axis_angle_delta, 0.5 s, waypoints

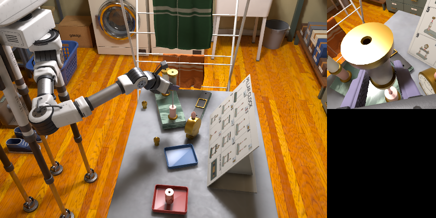R 772 84 230, 42 70 -57, 86 -51 0, 39. Camera 1057 -924 1005, -23 72 -66, 96 29 -2

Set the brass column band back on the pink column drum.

position: 0.0 -0.1 -5.4; rotation: 0.41 -0.73 -0.54 0.1; gripper: 2.9
